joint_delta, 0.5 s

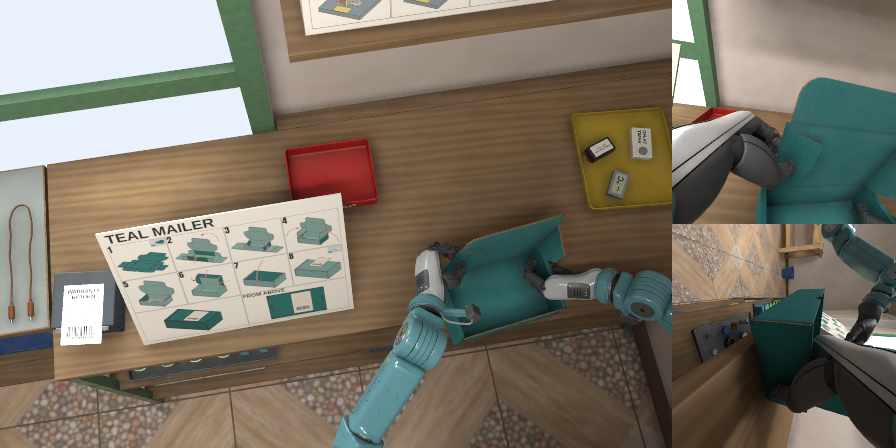R joints 61 39 -63 94 73 -33 -73, 608 -89 827, 71 15 -69, -14 99 7, 3, tips 16 39 123, 22 57 124, 4 57 123. L joints 48 26 -30 110 31 -68 78, 614 93 945, 24 -72 -65, -95 -32 0, 2, tips 16 -41 122, 21 -57 124, 4 -60 124. Torso joints 229. Base. Camera 321 363 2196, 30 -4 -95, -16 -99 0

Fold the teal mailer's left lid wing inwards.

R500500499498502499497497t505528486i497481491m501492496 L495516510514499485505501t500500500i500499501m500500500 B500500500
